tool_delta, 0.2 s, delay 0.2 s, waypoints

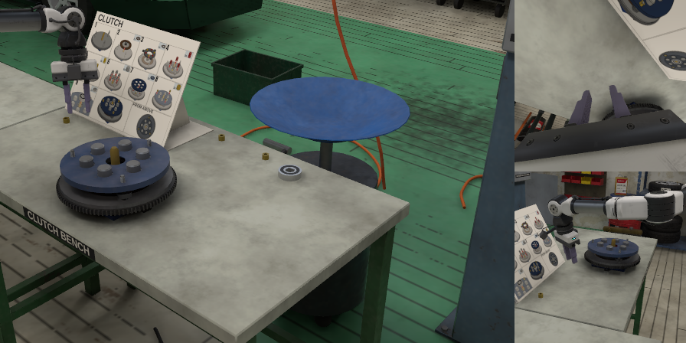R -450 712 1636, 6 97 -25, 98 0 22, 34. Base. Camera 820, 1 48 88, 100 -1 0

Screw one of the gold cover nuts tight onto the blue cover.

R554485494499511494500 B500500500
